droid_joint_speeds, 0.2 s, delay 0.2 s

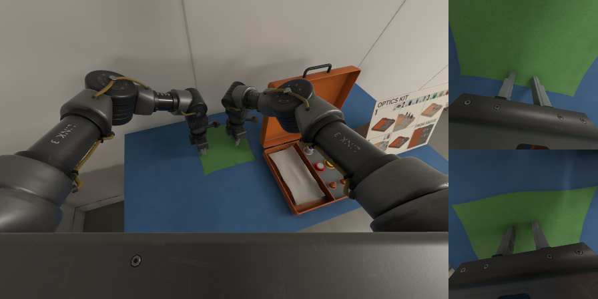R joints 78 -9 -125 40 -59 17 33, 609 -53 17, 0 0 -100, -91 -41 0, 34. L joints 81 6 -119 69 -59 2 -96, 556 104 16, 0 0 -100, -95 -31 0, 34. Torso joints 812. Base. Head 0 57. Camera 120 0 694, 54 0 -84, 0 -100 0

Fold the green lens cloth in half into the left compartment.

[-0.02, -0.02, -0.02, -0.05, 0.01, 0.02, -0.01, 0.69, -0.02, -0.01, -0.01, -0.04, 0.02, 0.00, -0.02, 0.69, 0.000, 0.000, 0.000, 0.00, 0.00, 0.00]
